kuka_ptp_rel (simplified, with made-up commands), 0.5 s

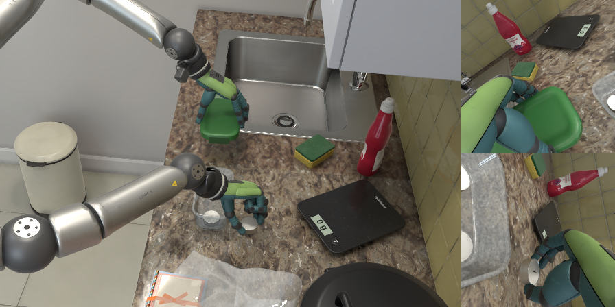R joints 81 -18 -91 36 49 -47 9, 711 202 69, 41 -25 -87, 61 79 6, 33, tips 15 22 124, 24 71 126, 7 68 125, -10 42 56, -22 42 51. L joints -43 115 24 92 -84 31 -150, 590 465 126, 3 -11 -99, -99 -12 -2, 93, tips 15 8 124, 21 -101 126, 4 -100 126, -13 -100 122, -28 -106 101. Camera 754 -594 1024, -9 72 -69, 98 18 6

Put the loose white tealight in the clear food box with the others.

R: PTP_REL {A1 3.17, A2 1.10, A3 0.22, A4 8.01, A5 7.11, A6 -4.79, A7 -8.60}
R: GRIP(17.2)
L: GRIP(78.6)
L: SET_ring({ring_x 0.9, ring_y 0.4, ring_z 1.0})
